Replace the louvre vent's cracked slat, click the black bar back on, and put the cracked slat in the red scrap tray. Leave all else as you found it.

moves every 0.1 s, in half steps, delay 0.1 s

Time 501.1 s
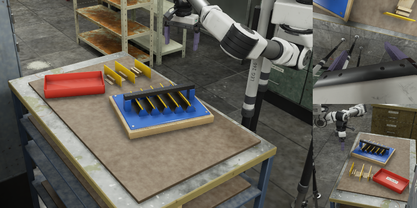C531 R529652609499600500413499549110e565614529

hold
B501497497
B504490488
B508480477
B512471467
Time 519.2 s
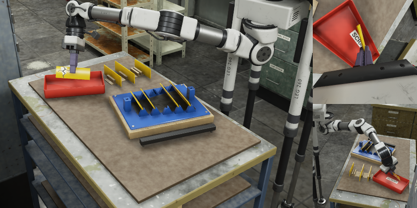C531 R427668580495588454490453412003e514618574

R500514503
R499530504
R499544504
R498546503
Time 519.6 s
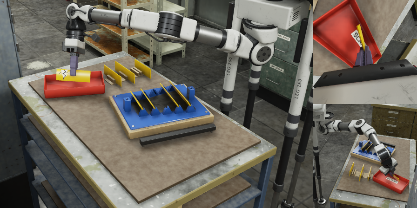C531 R427672581495588454491453412003e514619574

R499538502
R500524500500500500528
R500512500
R500506500
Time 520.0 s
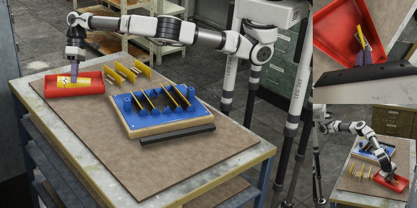C531 R427679581495588454490453412003e513622573

hold
hold
hold
hold
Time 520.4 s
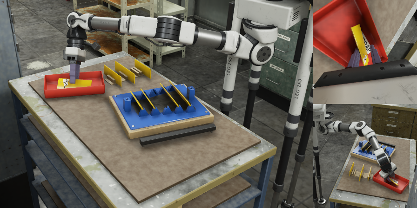C531 R427679581495588454490453412031e513623573

hold
hold
R501498506
R502496511
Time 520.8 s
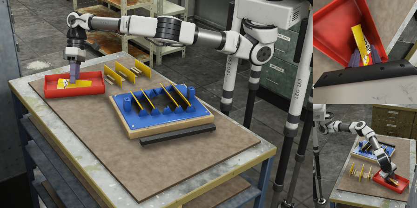C531 R427679581495588454490453412031e513623573

R502490518502506497500
R502482524505512496500
R504470522511518495500
R506462519513526492500
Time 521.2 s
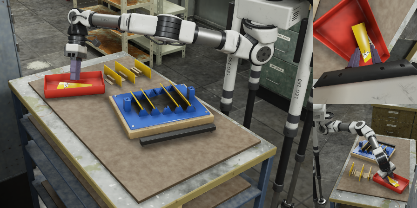C531 R427677585494590456484456412031e513621574

R514458515517530490500
R523462516518532488500
R535468516518532488500
R546476521518534488500
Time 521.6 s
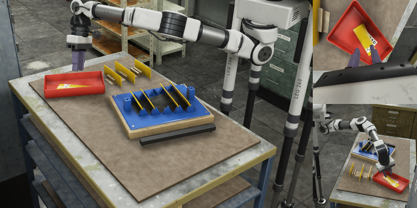C531 R431668589492595469462468413031e516616569

R557482524518532488500
R566486525518532488500e532490439
R570490526518532488500e532506435
R570490526518534488492e527512443
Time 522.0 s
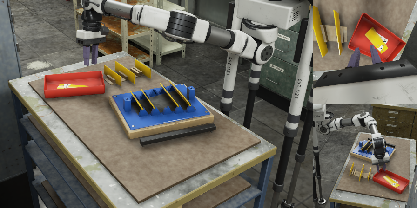C531 R443664594493598483440482422031e522612557

R567494526518532488500e526512450
R564500524517530490500e524508456
R555512520514524491500
R541522515510518493500
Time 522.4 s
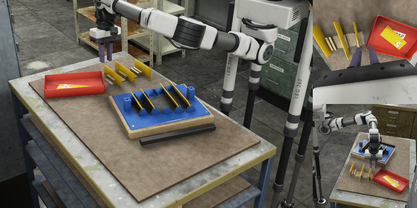C531 R457663598497600496423495437023e528614546

R525528510506510495500
R511528505504506498500
R504520501
R501512498
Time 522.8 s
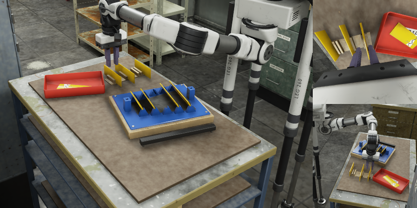C531 R462669600500600500418500442023e530617542

hold
hold
hold
R498512499
R498524496500498500500
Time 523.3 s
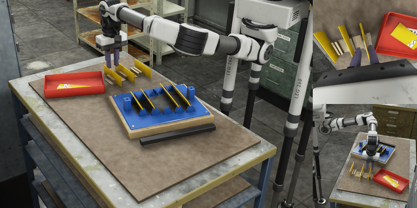C531 R462670600500600500418500442023e530618541

R498536496
R500540497
R500534500
R500526500500500500478
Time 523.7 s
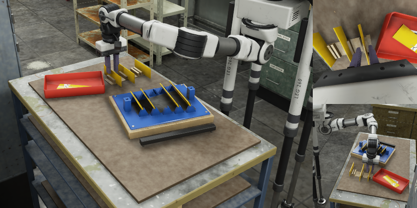C531 R462676599500600500419500442023e529621540

R500516500
hold
hold
hold
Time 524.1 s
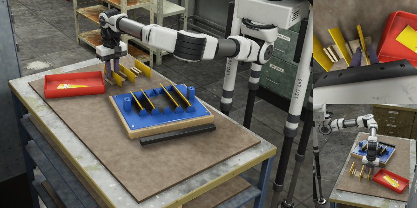C531 R461680599500600500419500442023e529623540

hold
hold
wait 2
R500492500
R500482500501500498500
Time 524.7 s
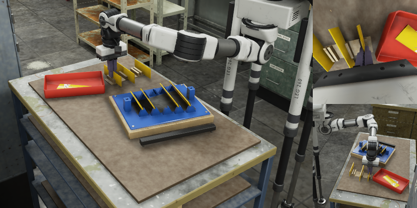C531 R461680599500600500419500442003e529623540

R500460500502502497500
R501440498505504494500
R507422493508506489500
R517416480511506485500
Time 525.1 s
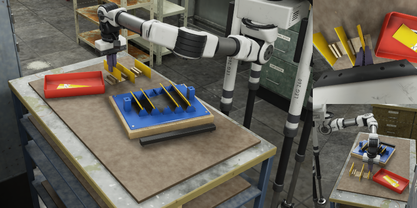C531 R462670599503600503418504443004e530619541

R532432456513508482500
R546456432513510482500
R555478414513510482500
R560492407513508482500
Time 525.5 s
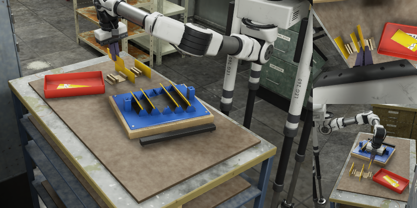C531 R468658591514599510416517449003e534617537

R562498404513508482500
R562500404512508484500e561506450
R562498404512510484500e562492458
R562498404512510484500e560490464
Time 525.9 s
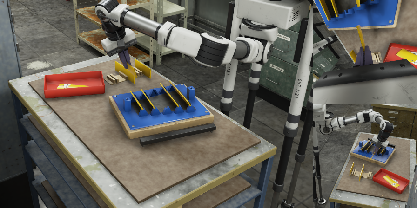C531 R480657571526595518416531456003e546620525

R560498403512508484500e558486471
R561502406512508484500e553492474
R559510419511506485500e548504475
R553520437508506489500e542504479
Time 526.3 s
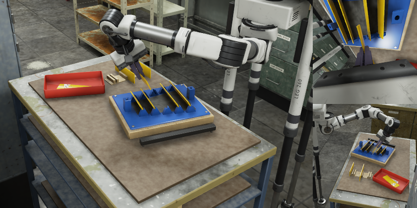C531 R493657551538589524417544465003e558618518

R540528465505504494500e534492487
R529530487502502497500e526484494
R517524497e517488497
R507514500
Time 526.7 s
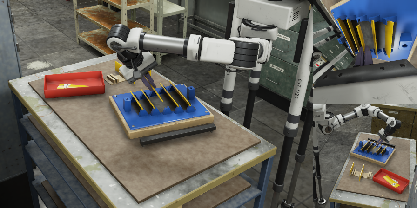C531 R502662542543586527419550469003e566617515

R503506502
hold
hold
hold
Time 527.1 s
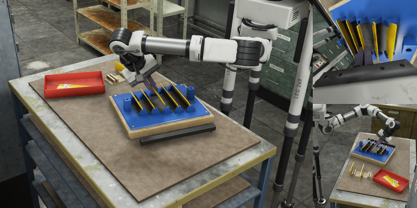C531 R503664542543586527419550469003e567616514

R503504500
R507510497500502500500
R510514497
R510516497
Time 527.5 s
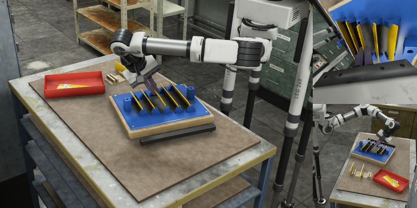C531 R504666542544586526419550470003e568617514

R511516495498500499500
R511514495
R510514500497502498500
R508514503494504498500
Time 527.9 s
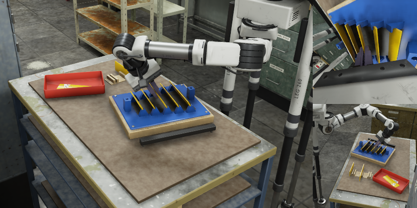C531 R506668542544586526419550470003e569618513

R508514503491506496500
R506512505491506496500
R506512505492504497500
R505510504
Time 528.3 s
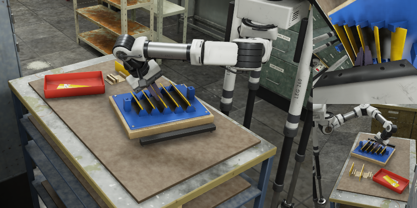C531 R508671543547586518419551470003e568617514

R503506502
hold
hold
R500500500500500500515
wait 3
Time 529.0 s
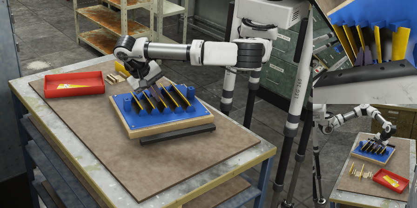C531 R508672543547586518419550470003e568618513

hold
hold
R497496500
R494490498
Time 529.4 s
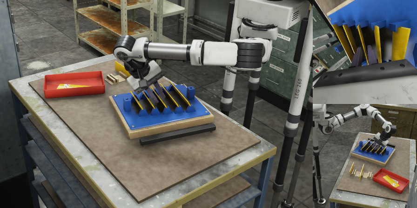C531 R508672543547586518419550470018e568618513

R488480496500502500500
R483468493502504501500
R480462490502512504500
R481464489503522507500
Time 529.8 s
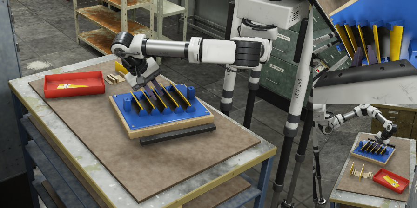C531 R505667542547587517418550472018e566616515

R485468487505530511504
R492472484506534512500
R500480480506536512506
R506486477505536514500
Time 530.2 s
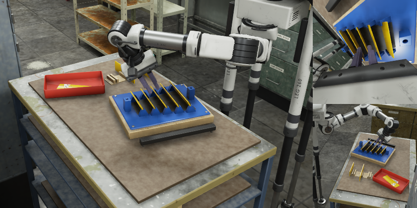C531 R503661539544589511411545489018e565615516

R513490472505536514508e531496491
R521494468506536512500e541480495
R527496465506536512510e551476495
R530500465505536514500e554490490
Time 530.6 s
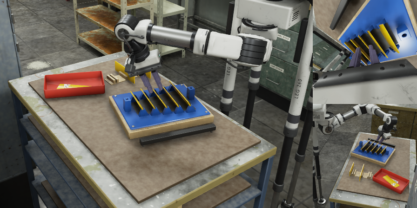C531 R505659534537593504408536515026e571613514

R530502465505536514500
R530502465506536512500
R529500467506536512504
R528500468506536512500
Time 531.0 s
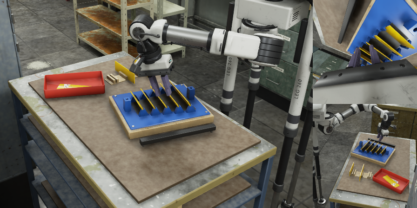C531 R511659526529596499413527540028e583614511

R529500467506536512500e557504492
R529502467506536512500e562490500
R531500468505536514504e560498499
R529500469505538514500e558516495
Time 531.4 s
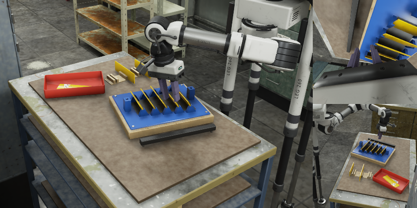C531 R517659519519598497424517563032e594615510

R529502467506538512500
R529502467506536512500
R531506468506534512504e556526498
R531512468505534514500e558512505
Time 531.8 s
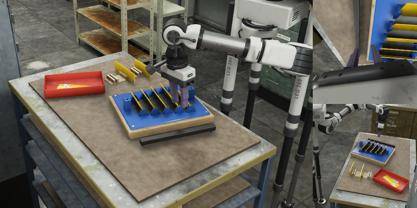C531 R524659512508600497446506584040e609620508

R528526471505532511500e553512506
R521542478504524508500e539524501
R512546487502516504500
R506536495
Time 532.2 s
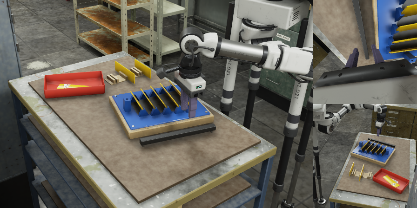C531 R530666506501600500463500593040e618625509

R503520500
R500508500500500500500
hold
hold
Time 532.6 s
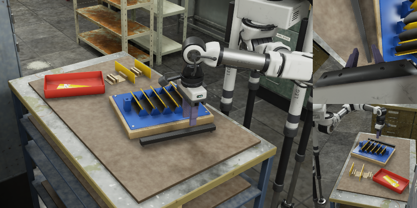C531 R530670506500600500465500594040e618626509

hold
R494508498
R486518495
R477534494500498500500
R473544493
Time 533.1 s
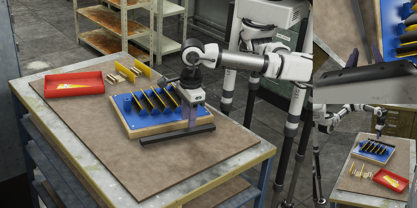C531 R529671505500600500465500594040e617627508

R479548492
R486544495
R496532499
R499520502500500500461
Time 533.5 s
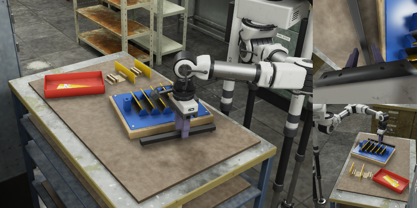C531 R524680504500600500464500593040e613632506

R500510500
hold
hold
R500500500
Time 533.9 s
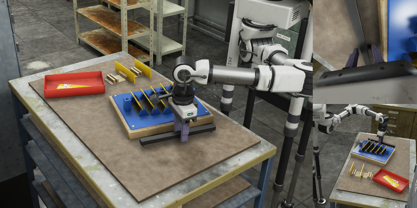C531 R524683504500600500464500593038e613633506

hold
hold
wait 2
R500492500
R500480500
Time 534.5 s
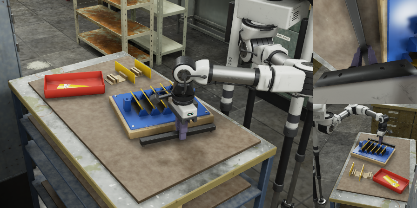C531 R524683504500600500464500593018e613633506

R500458500
R500436500
R498418506
R493410517
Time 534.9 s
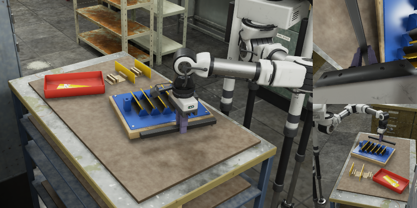C531 R524673504500600500464500593018e613627507

R485420538
R478436558
R470460579
R463480596
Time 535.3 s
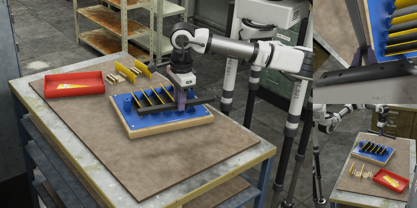C531 R521658513500600500464501593018e607619509

R459494604
R462500604
R467510590e454482506
R475518573
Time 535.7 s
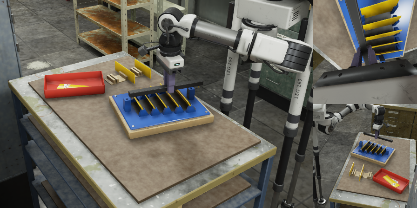C531 R514656532501600499464501593018e598616509

R483524547
R491524526
R496518509
R499512502
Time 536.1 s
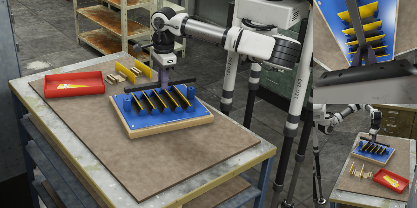C531 R510661543501600500464500593018e592614510

hold
hold
hold
hold
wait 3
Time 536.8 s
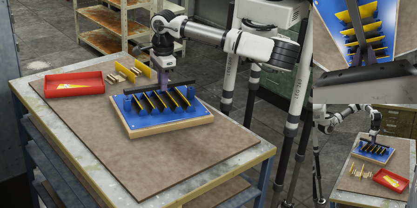C531 R510662544501600500464500593018e592615509

R501502498499500502500
R501508498
R501514498
R500518500
R500522500
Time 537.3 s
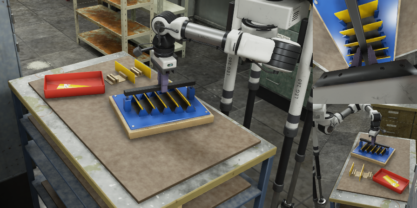C531 R510664543500600499464501593018e592616509

R500526500
R502530501500502503500
R502532501
R503538500
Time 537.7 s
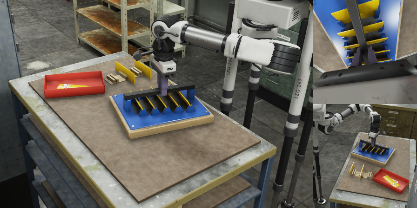C531 R510667543499600500465500594018e592618508

R503540500500500500500
R503536500
R503528500
R503516500
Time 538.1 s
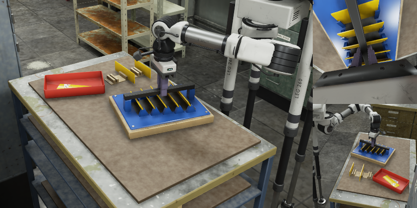C531 R510667543499600499465500594018e592618508

R503504500
R503498500
R503492500
hold
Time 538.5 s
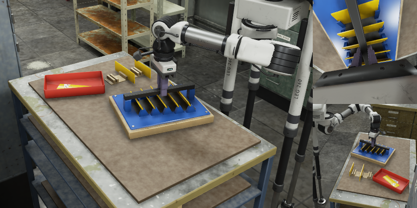C531 R510667543499600500465500594018e593618509

hold
R503492500501500498523
hold
hold
hold
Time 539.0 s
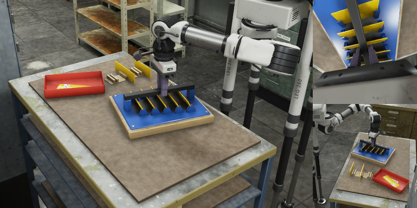C531 R510667543499600500465500594029e593618509

hold
hold
R500498500
R500492500
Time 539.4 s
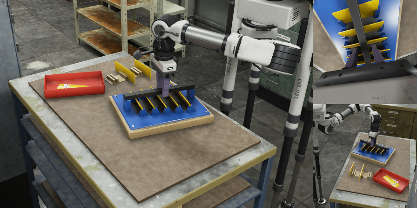C531 R510666543500600500465500594041e593617509

R500480500
R499460502
R499440502
R500426500
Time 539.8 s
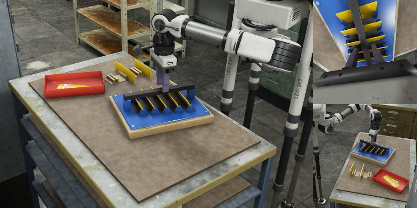C531 R510660543499600500465500594041e593616509

R500424500e498462516
R500440500
R500460500
R498480499
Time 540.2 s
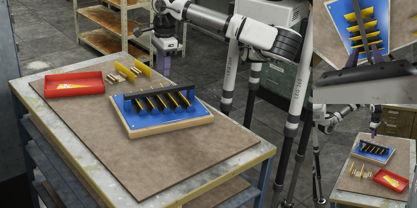C531 R510646543499600500465500594041e592609512

hold
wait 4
R500502500
hold
hold
